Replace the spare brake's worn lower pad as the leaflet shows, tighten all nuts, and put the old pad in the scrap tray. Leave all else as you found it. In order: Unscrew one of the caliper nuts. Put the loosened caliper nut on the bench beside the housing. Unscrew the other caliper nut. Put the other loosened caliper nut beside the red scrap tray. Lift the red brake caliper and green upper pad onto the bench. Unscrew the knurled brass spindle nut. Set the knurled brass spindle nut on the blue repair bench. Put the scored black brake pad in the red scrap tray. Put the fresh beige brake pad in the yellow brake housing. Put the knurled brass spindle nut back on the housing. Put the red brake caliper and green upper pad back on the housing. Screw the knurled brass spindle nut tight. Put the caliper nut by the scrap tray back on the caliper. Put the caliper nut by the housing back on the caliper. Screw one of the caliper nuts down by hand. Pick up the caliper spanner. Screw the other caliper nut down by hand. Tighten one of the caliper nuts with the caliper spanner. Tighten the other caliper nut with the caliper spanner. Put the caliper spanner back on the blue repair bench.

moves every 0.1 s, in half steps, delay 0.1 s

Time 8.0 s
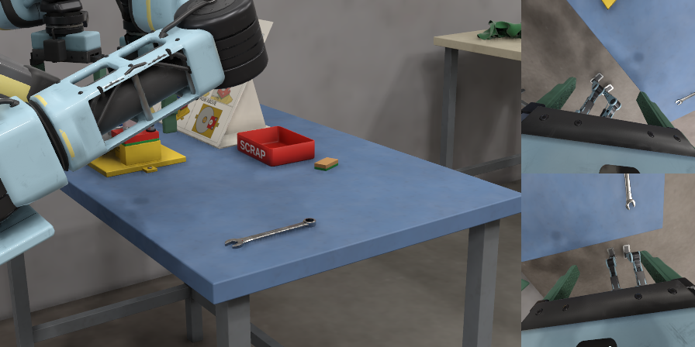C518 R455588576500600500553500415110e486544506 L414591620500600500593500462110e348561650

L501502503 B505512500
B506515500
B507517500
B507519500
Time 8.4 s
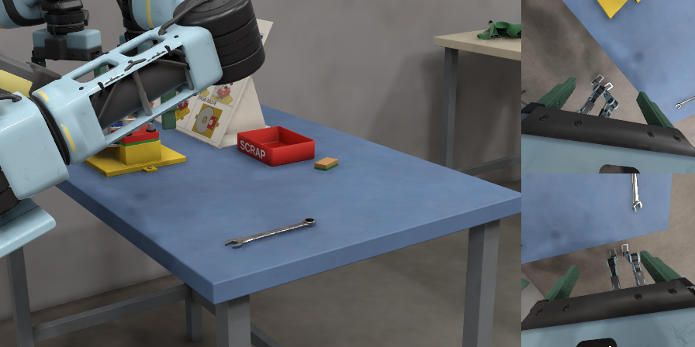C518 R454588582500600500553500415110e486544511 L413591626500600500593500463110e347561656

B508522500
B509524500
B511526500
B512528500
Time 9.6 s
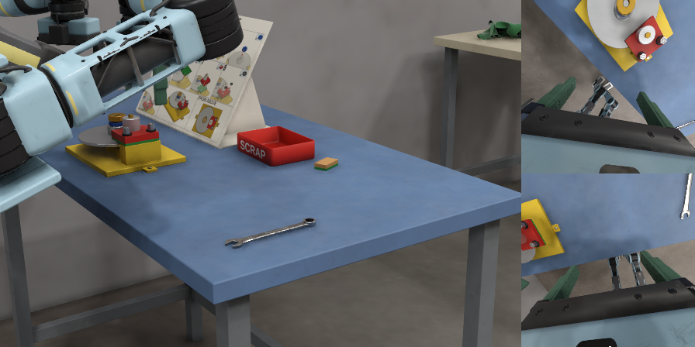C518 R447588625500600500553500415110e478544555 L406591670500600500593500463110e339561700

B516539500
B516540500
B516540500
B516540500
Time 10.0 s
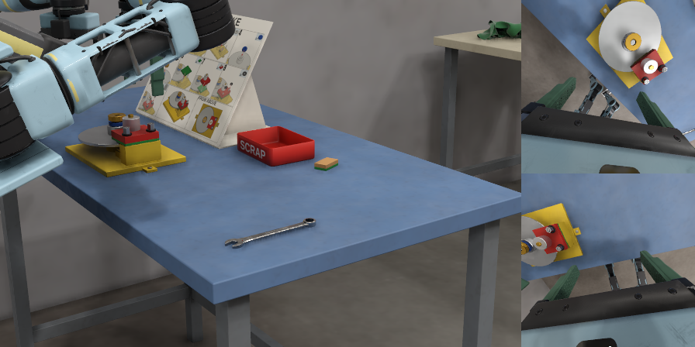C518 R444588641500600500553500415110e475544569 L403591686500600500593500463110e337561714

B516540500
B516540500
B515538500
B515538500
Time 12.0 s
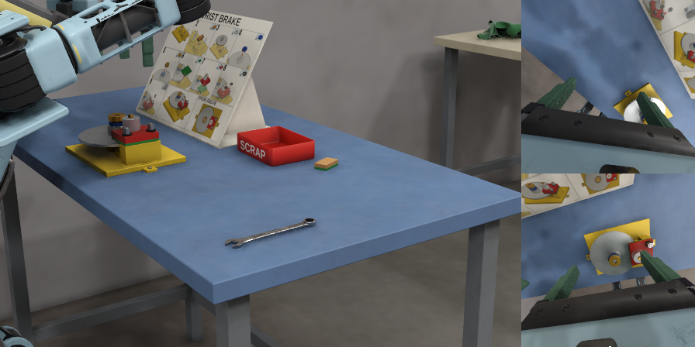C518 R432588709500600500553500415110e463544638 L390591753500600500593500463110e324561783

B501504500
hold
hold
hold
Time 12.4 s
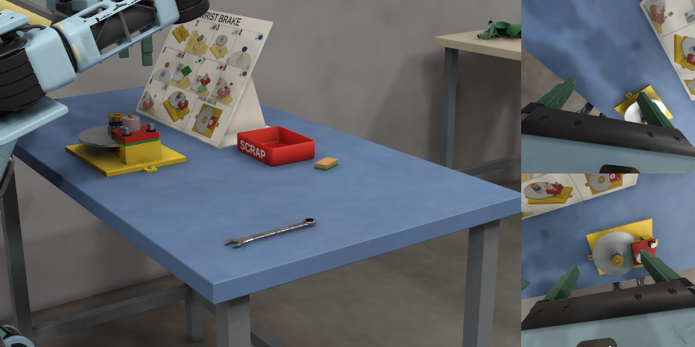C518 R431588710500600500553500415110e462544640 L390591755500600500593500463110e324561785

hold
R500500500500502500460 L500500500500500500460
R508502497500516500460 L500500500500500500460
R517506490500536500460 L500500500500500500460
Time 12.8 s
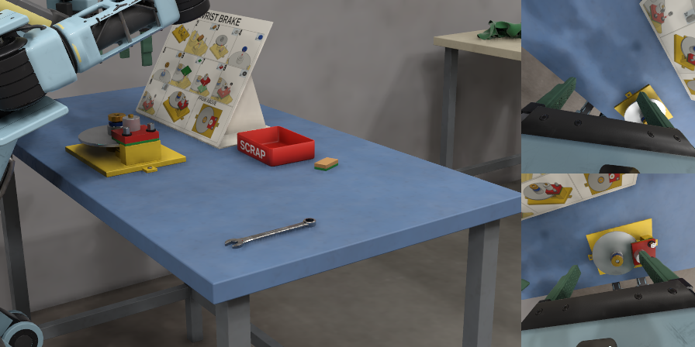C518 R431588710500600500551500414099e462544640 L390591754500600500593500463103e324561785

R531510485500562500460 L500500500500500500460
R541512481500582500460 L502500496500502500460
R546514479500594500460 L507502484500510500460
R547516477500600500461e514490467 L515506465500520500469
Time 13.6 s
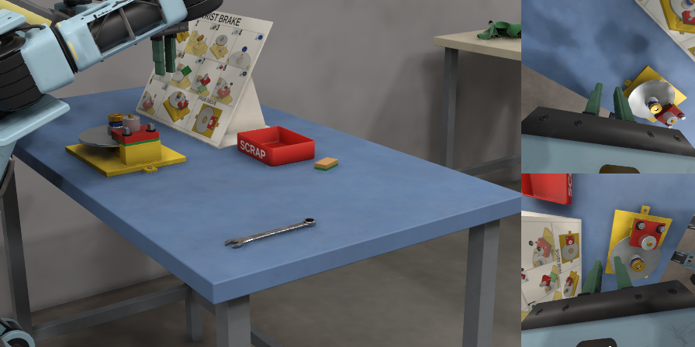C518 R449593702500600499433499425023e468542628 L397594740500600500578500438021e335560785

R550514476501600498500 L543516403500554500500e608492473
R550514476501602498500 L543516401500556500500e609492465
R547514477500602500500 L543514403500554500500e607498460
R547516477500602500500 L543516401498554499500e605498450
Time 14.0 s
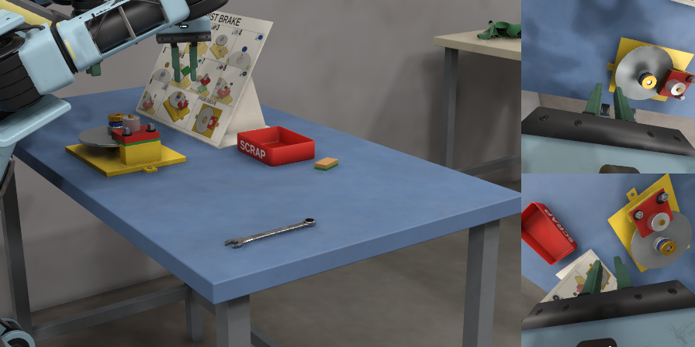C518 R460597697500600500400500492023e471541622 L407597719499600501546502411021e359558780

R550516476498602499500 L545516402498556499500
R548516475498600499500 L544516404500556500500
R549514478501600498500e502490475 L544516404498554499500
R549514478501602498500e501488478 L543516403498554499500
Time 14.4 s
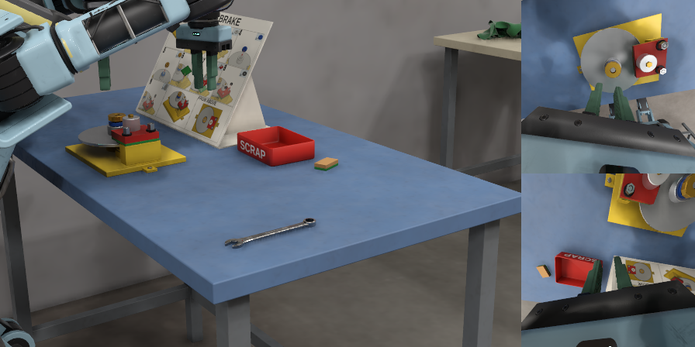C518 R471600692499600499422500563023e472540616 L417601698500600502506502400021e382559767

R547514477501600498500e502492481 L540516408498552499500
R548516475498600499500e503498484 L539516412500550500500
R547514477498596499500e500496485 L534516428501542498500
R542512479500590500500 L527516444499532497500
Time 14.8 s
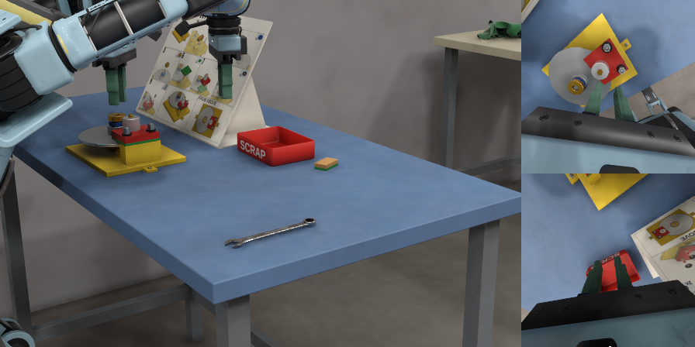C518 R481603687499600499487500599023e473539612 L426604678499600502468501405021e398560751

R535510485501576498500 L516514463498522499500
R527510488499560497500 L509514480498514499500
R519508491498542499500 L506510492498508499500
R513504495500528500500
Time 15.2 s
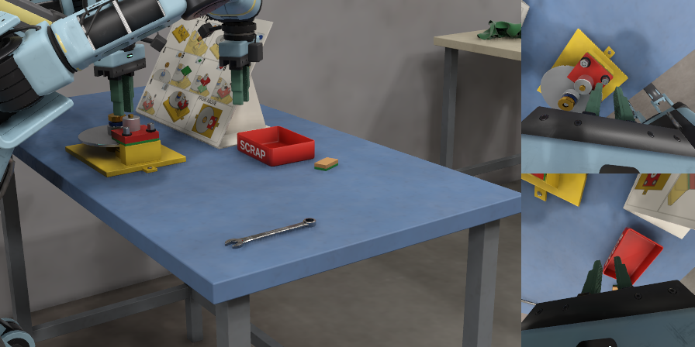C518 R488606684500600500539501592023e473538610 L429607671500600501454501411021e403563743

hold
R503500499500504500500
hold
hold
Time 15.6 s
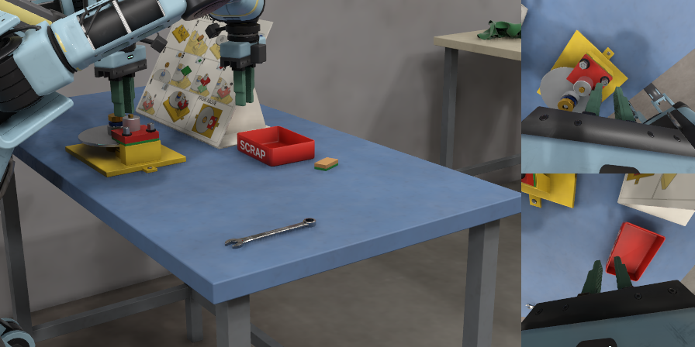C518 R490606683499600500547501588023e473538609 L430607671500600501453501412021e403563742

hold
L499512502502498501500
L500524504
L499534506500496500500
L500536509500496500500
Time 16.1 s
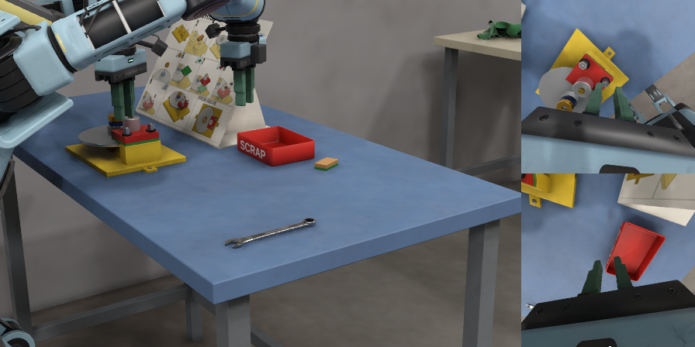C518 R490606683499600500547501588023e473538610 L430610672500600501454501411021e404564743

L499532506
L501520503500498500500
L499510502
hold
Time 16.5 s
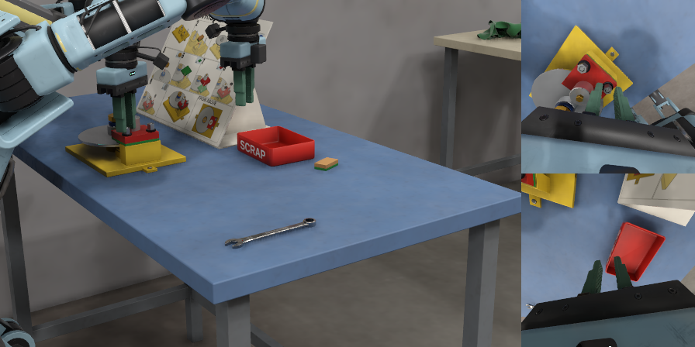C518 R490606683499600500547501588023e473538610 L430616673500600501456501410021e403568744

L500500500
Le499492502
hold
hold
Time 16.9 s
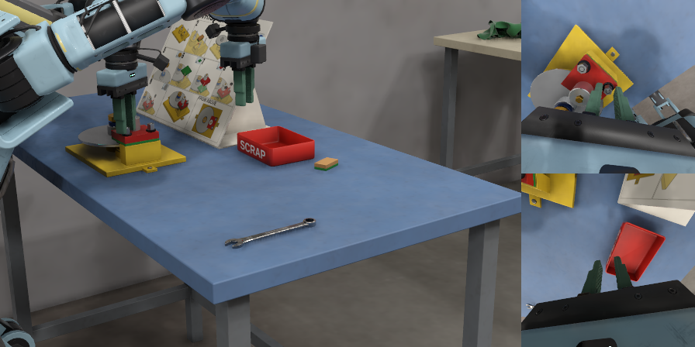C518 R490606683499600500547501588023e473539610 L430617673500600501456501410021e403567744

hold
L500500500500500500478
hold
hold
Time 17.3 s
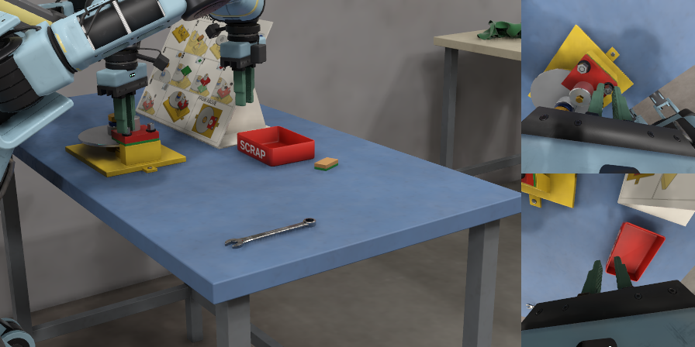C518 R490606683499600500547501588023e473538610 L430617673500600501456501410013e403567744

hold
L500500500500474500500
L500500500500428500500
L503500499501396498500
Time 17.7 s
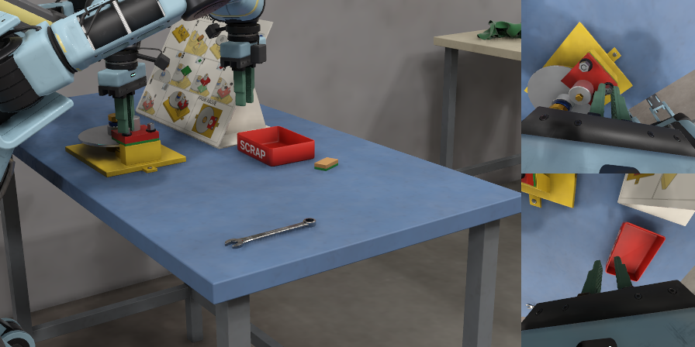C518 R490606683499600500547501588023e473538610 L430617673500600501469501405012e403567744

L503500499501386498500e501490498
L502500501500386500500
L502500501500384500500
L502500501501384498500e499486497
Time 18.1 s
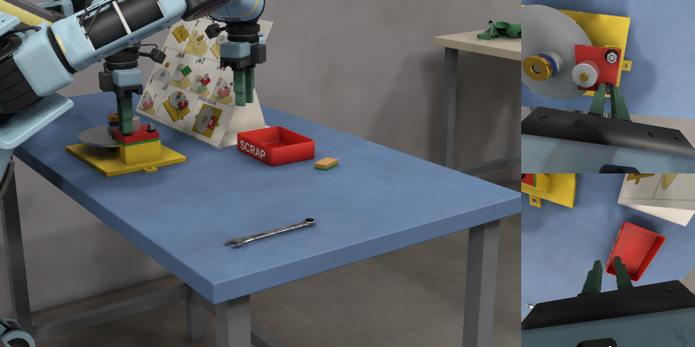C518 R490606683499600500547501588023e473539610 L430617673499600501551501414012e403566744

R500500500 L502500501501386498500
L502500501500386500500
L502500501500386500500e499490502
L501500503500384500500
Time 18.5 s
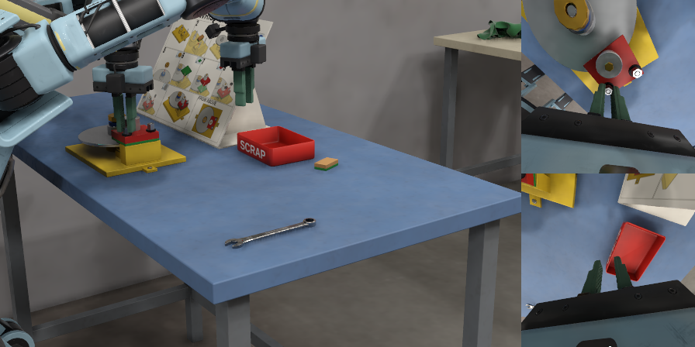C518 R490606683499600500547501588023e473538610 L430617673500600501599500483012e403565744

L501500503500384500500
L501500503501386498500e497486501
L501500503501386498500
L499500502500386500500e497484501
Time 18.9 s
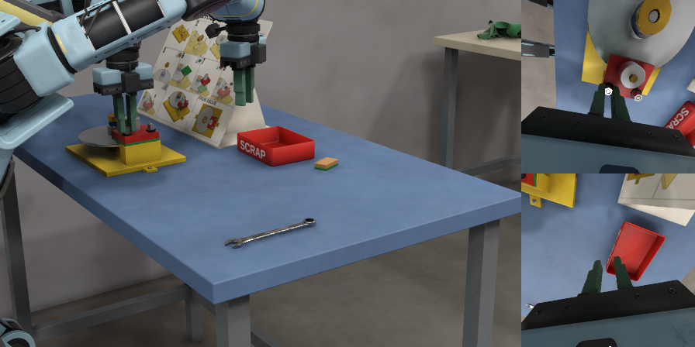C518 R490606683499600500547500588023e473539609 L430617673500600501577499563012e402562744

L499500502500384500500
L499500502500384500500
L499500502502386501500e498484499
L500500500502386501500
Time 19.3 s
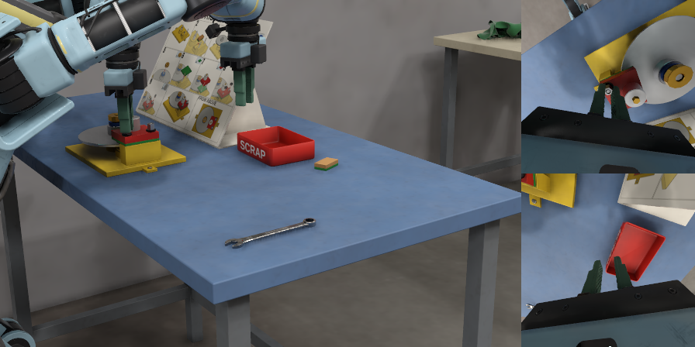C518 R490606683499600500547501588023e473539609 L430617673500600501502499600012e402559744

L500500500500386500500
L500500500501386498500e498478495
L500500500501384498500
L500500500500384500500
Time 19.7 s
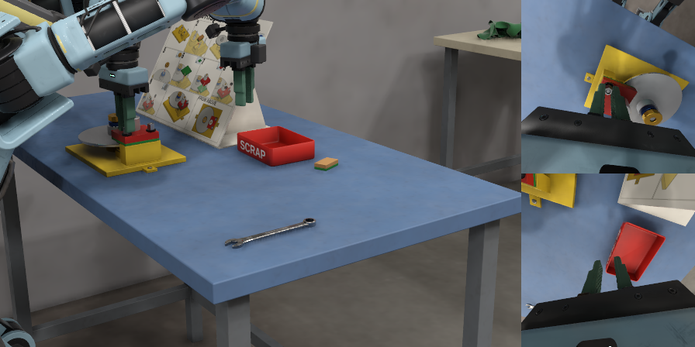C518 R490606683500600500547500588023e473538609 L430616673500600501419499558012e401554743

L500500500500386500500e497480497
L501500498501412498500
L501500498501458498500
L501500498500488500500
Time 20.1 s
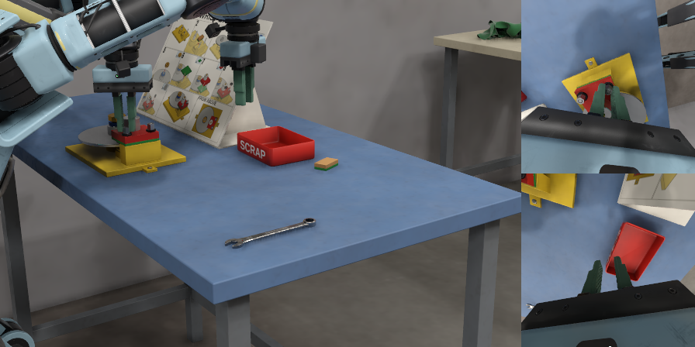C518 R490606683500600500547501588023e473538610 L430616673500600502400500502012e401551743

hold
hold
L501500498500506500515
L501500498500516500510
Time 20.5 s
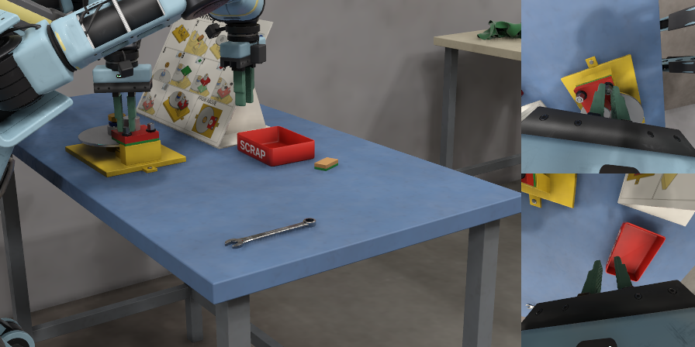C518 R490606683499600500547501588023e473538610 L430616673500600502400500500013e401551743

L500500500500554500500
L500500500500594500500
L500500500499614502500
L500500500499614502500e502516505
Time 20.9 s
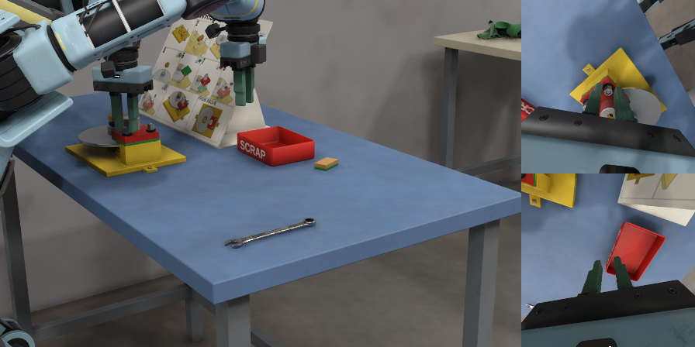C518 R490606683499600500547501588023e473538610 L430616673500600502412500548022e402554743

L500500500500614500500
L500500500500616500500
L500500500500616500500e501512503
L500500500499616502500
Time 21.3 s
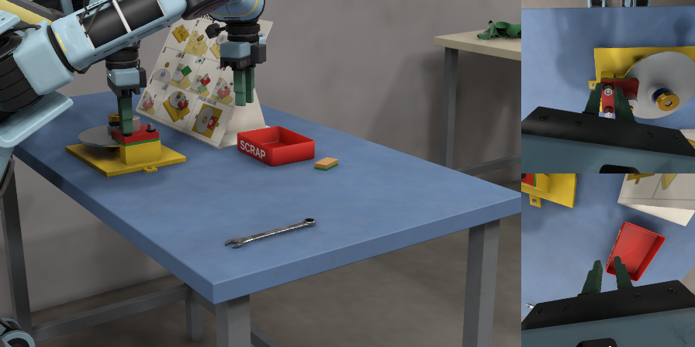C518 R490606683499600500547501588023e473538610 L430616673500600501479499598022e402558744

L500500500500616500500
L500500500500616500500
L500500500502616501500e502510501
L500500500502616501500
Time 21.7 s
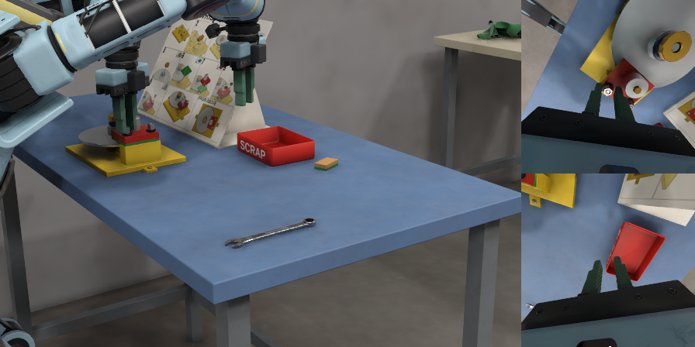C518 R490606683499600500547501588023e473538609 L430616673500600501561499579022e402561744

L500500500500616500500e501506498
L500500500499616502500
L500502500500614500500
L500502500500616500500
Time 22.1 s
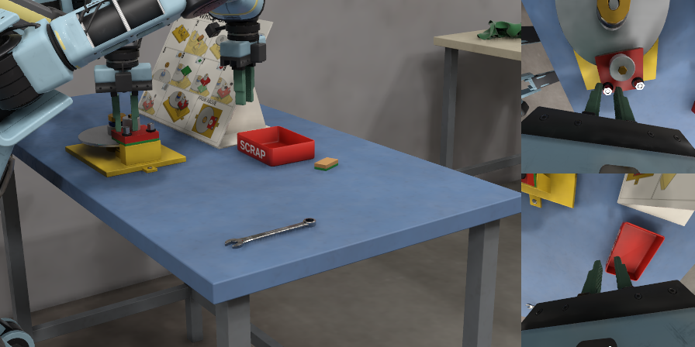C518 R490606683499600500547501588023e473538610 L430617673500600501600500494022e402564744

L500498500500616500500
L500500500500616500500e501502498
L500500500500616500500
L500500500500616500500
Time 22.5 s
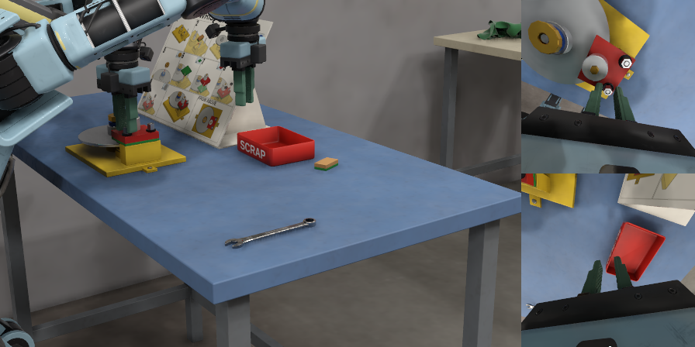C518 R490606683499600500547500588023e473538610 L430616673500600501568501427022e403565744

L500500500500614500500
L500500500500616500500
L500500500500616500500
L500500500500608500500e501498498
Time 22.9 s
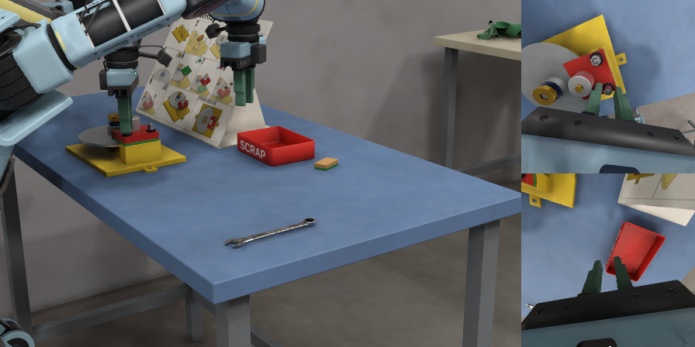C518 R490606683499600500547501588023e473538610 L430616673500600501489501401022e403567744

L500500500500568500500
L500500500500526500500
hold
hold
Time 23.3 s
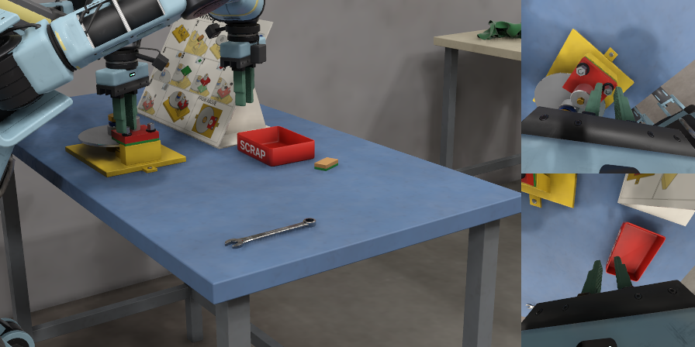C518 R490606683499600500547501588023e473538610 L430616673500600501449501414022e403567744

L500500500500494500478
L500500500500484500500
L500500500500446500500
L500500500500406500500
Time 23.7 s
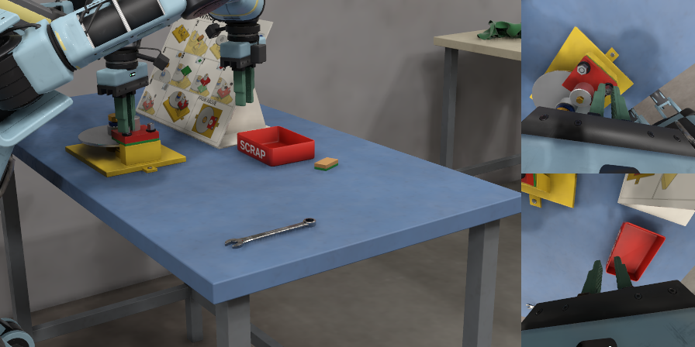C518 R490606683499600500547501588023e473538610 L430616673500600501459501409012e403567744

L500500500500388500500
L500500500500386500500e500488500
L500500500500384500500
L500500500500382500500
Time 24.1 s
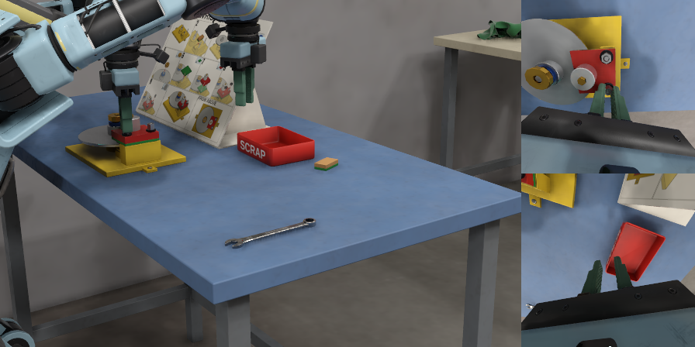C518 R490606683499600500547501588023e473538610 L430616673500600501549501413012e403566744

L500500500500384500500
L500500500500386500500e499484497
L500500500500384500500
L500500500500384500500
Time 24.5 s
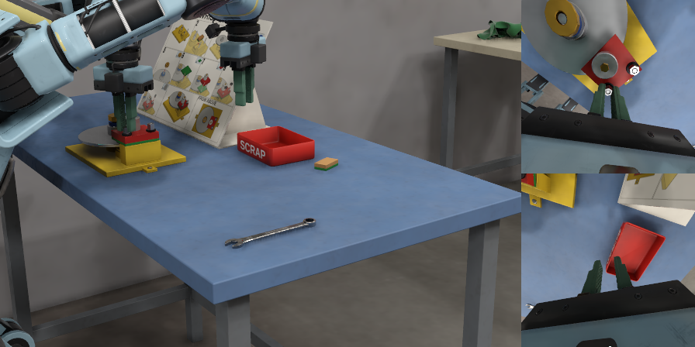C518 R490606683499600500547500588023e473538609 L430616673500600501596500471012e403564744

L500500500502384501500
L500500500502382501500e500488500
L502500501501382498500
L502500501501384498500
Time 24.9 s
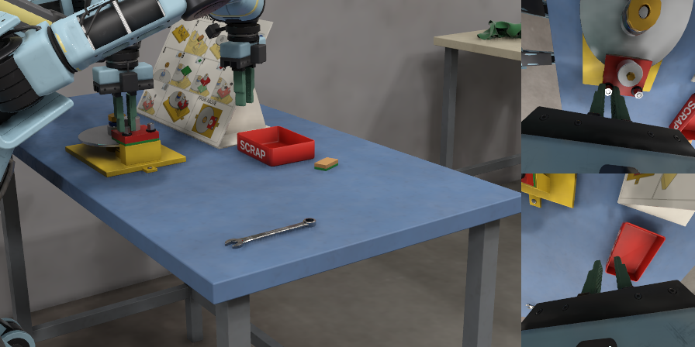C518 R490606683499600500547501588023e473538610 L430616673500600501584500555012e402562744

L502500501500384500500e497482497
L502500501500384500500
L502500501501384498500
L502500501501384498500e501482498
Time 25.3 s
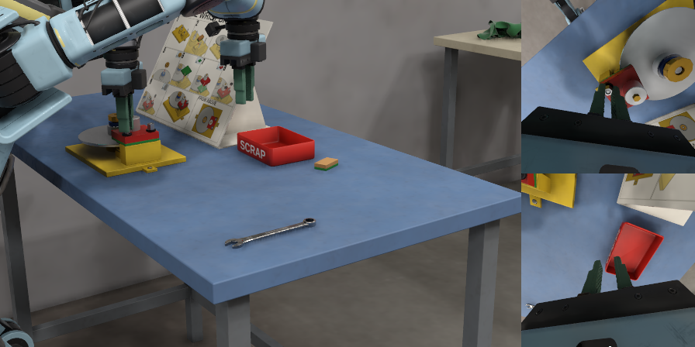C518 R490606683499600500547501588023e473537610 L430616673500600501501499600012e402559744

L502500501501384498500
L502500501501382498500
L502500501500384500500
L502500501500384500500e497478497
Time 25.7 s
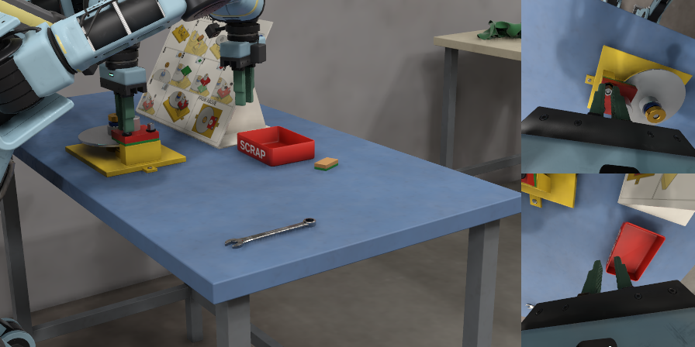C518 R490606683500600500547500588023e473539609 L430616673500600501432499573012e402556744

L502500501501384498500
L502500501501390498500
L502500501500432500500
R500500500 L502500501500476500500
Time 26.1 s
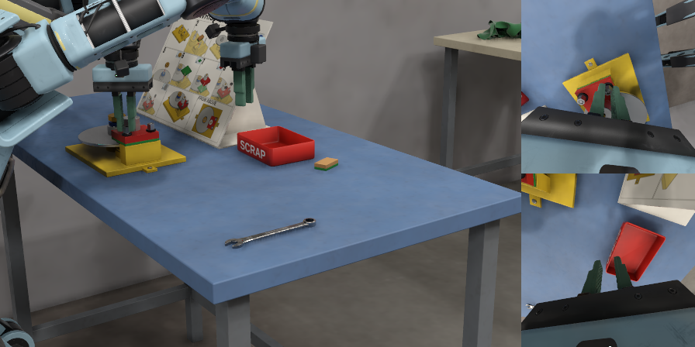C518 R490606683499600500547501588023e473538610 L430616673500600501400500502012e401552743

hold
hold
L502500501500504500514
L502500501500516500510
L500500500500554500500
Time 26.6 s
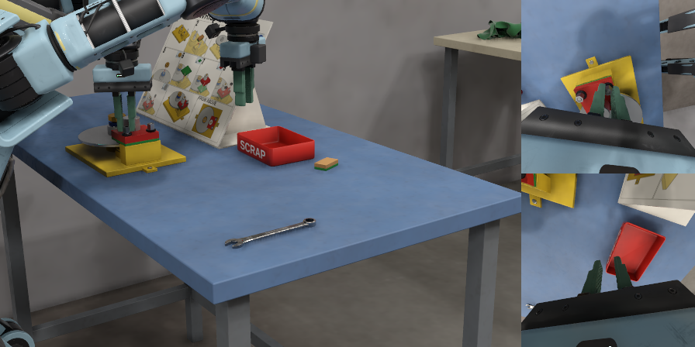C518 R490606683499600500547501588023e473538610 L430616673500600501400500498013e401552743

L500500500500594500500e500510504
L500500500500612500500
L500500500500614500500
L500500500500616500500
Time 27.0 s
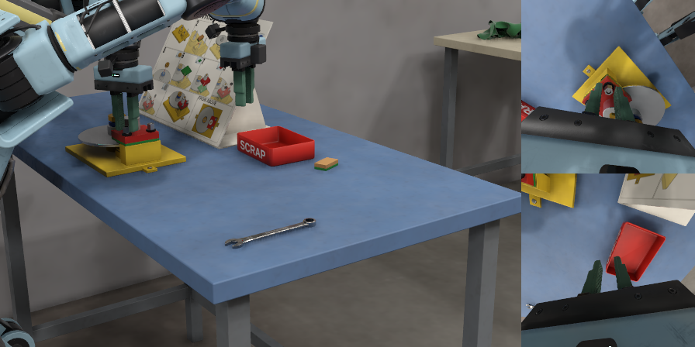C518 R490606683499600500547501588023e473538609 L430616673500600501416500554022e401554743

L500502500500616500500e502512501
L500502500502616501500
L500500500502616501500
L500500500499616502500
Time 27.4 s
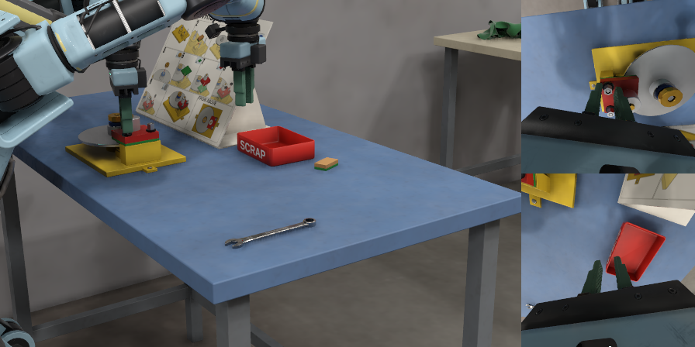C518 R490606683499600500547501588023e473538609 L430616673500600501487499599022e402558744

L500500500499614502500e500512504
L500500500500614500500
L498498499500616500500
L498500499500618500500e500506500
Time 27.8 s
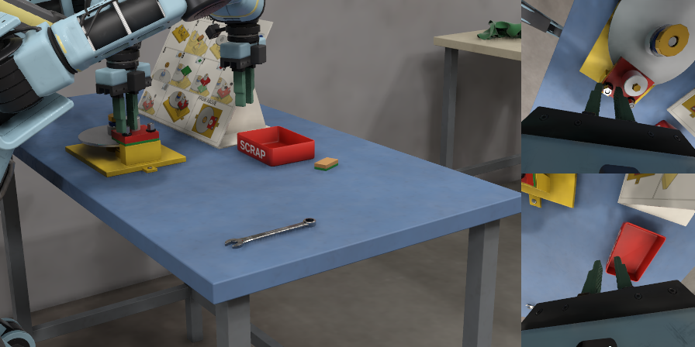C518 R490606683499600500547501588023e473539609 L430616673500600501574499567022e402562744

L500502500500616500500
L502500501500616500500
L500502500500616500500
L500500500500616500500
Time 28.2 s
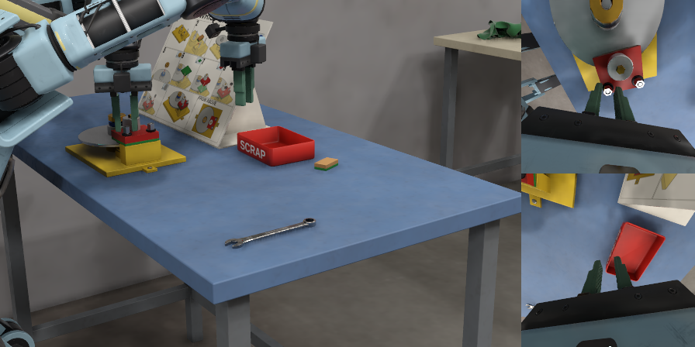C518 R490606683499600500547501588023e473538610 L430616673500600501600500497022e402564744

L500500500502616501500e503508497
L500500500502616501500
L500498500500616500500e500504500
L500498500500614500500
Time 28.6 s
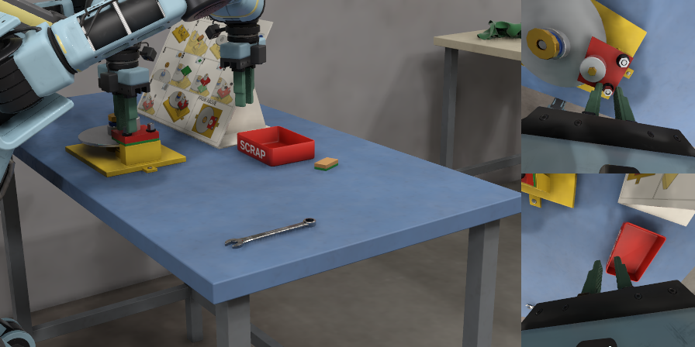C518 R490606683499600499547501588023e473539609 L430616673500600502562502422022e403566744

L500500500500616500500
L500502500499616502500e500506500
L500500500499608502500
L500500500500568500500
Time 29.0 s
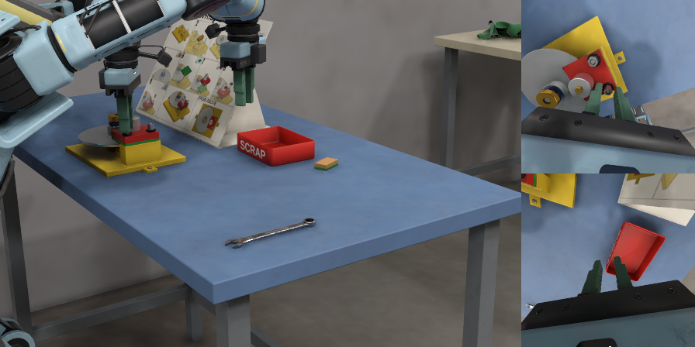C518 R490606683499600500547501588023e473538609 L430616673500600502481502402022e403567744

L500500500500524500500
L500500500500504500500
hold
L500500500500498500478
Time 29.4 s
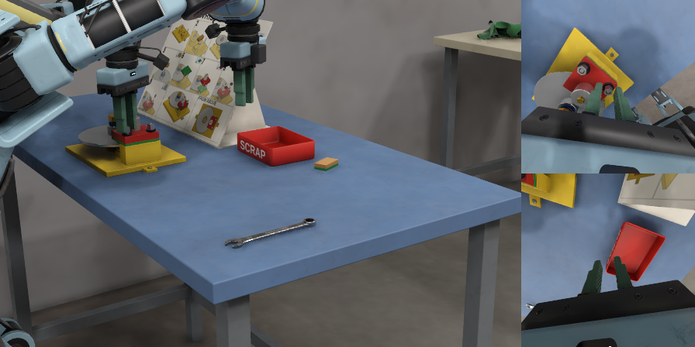C518 R490606683499600500547501588023e473538609 L430616673500600502452501412022e403568744

L500500500500496500500
L500500500500486500500
L500500500500446500500
L500500500500406500500
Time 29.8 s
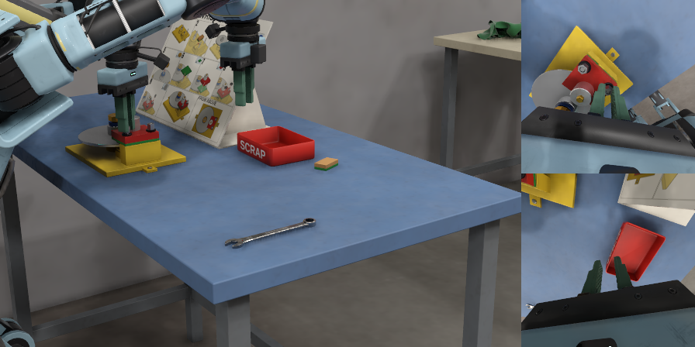C518 R490606683499600500547501588023e473538609 L430616673500600502461501408012e403568744

L500500500500388500500e498490504
L500500500501384498500
L500500500501384498500
L500500500500384500500e497488501
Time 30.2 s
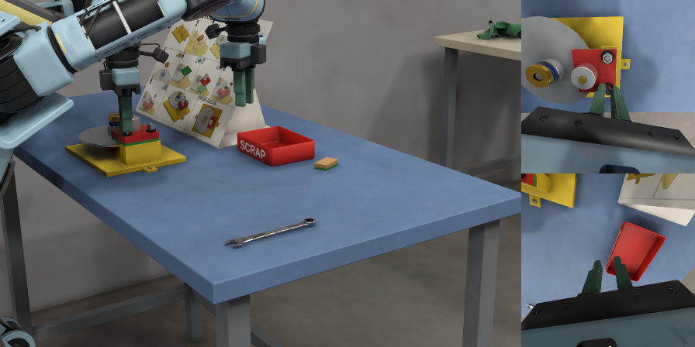C518 R490606683499600500547501588023e473539609 L430616673500600502542501409012e403566744

L500500500500386500500
L500500500500384500500
L500500500500384500500
L500500500501384498500e499488502
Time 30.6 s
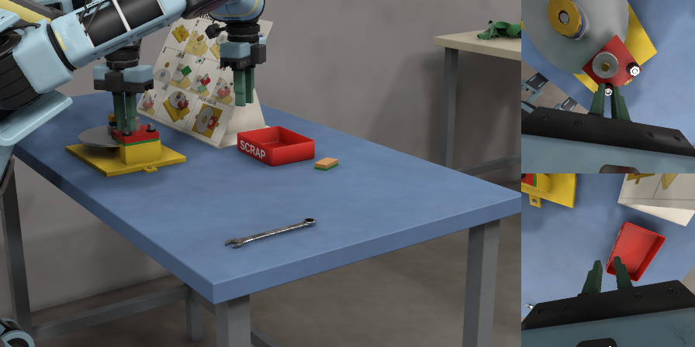C518 R490606683499600500547501588023e473538610 L430616673499600501596501473012e403565744

L500500500501384498500
L500500500500384500500e499484497
L502500501500384500500
L502500501500386500500
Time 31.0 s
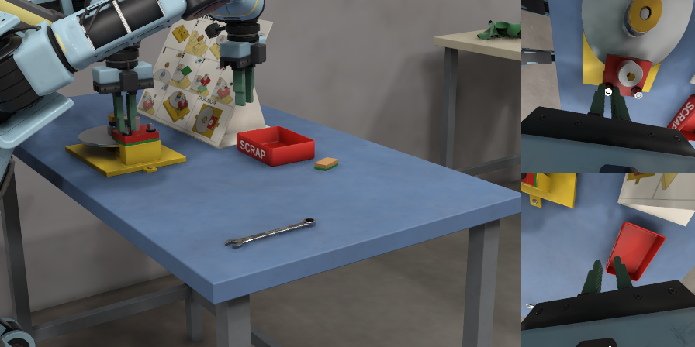C518 R490606683500600500547500588023e473538609 L430616673500600501577500564012e402561744

L502500501501384498500
L502500501501384498500e499484497
L502500501501384498500
L502500501501382498500e499478497
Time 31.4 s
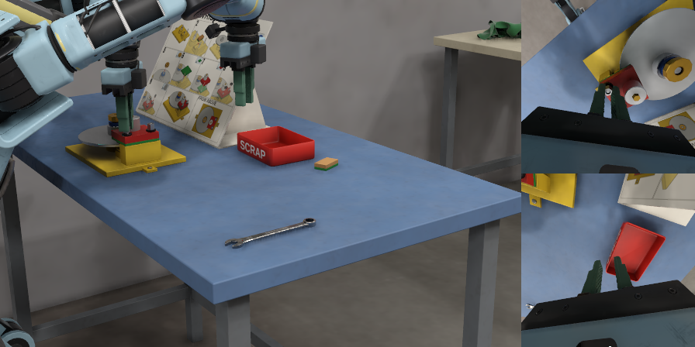C518 R490606683499600500547501588023e473538609 L430616673500600501511499599012e402560744

L502500501500384500500
L502500501500384500500
L502500501501384498500
L502500501501384498500e497478497
